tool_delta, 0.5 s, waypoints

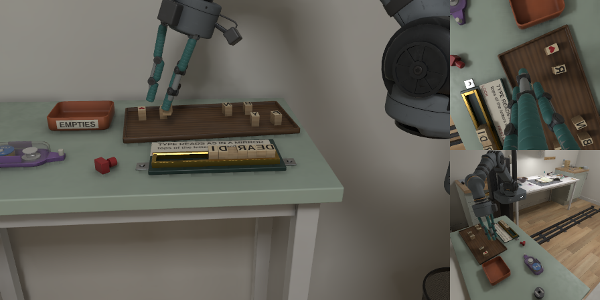R -116 270 785, -33 94 -7, -48 -11 87, 29. Camera 342, 1 43 90, 100 -2 0

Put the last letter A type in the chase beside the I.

R501454491498475599496
